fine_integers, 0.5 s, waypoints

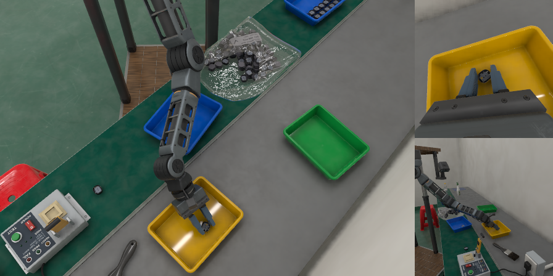R 1006 208 26, 58 46 -67, 62 -79 0, 31. Camera 1264 204 1052, -48 1 -88, 2 100 0
100559,20802,2573,-25062,-8696,-11154,3079

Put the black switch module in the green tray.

100533,20782,2481,-25120,-8633,-11179,4324
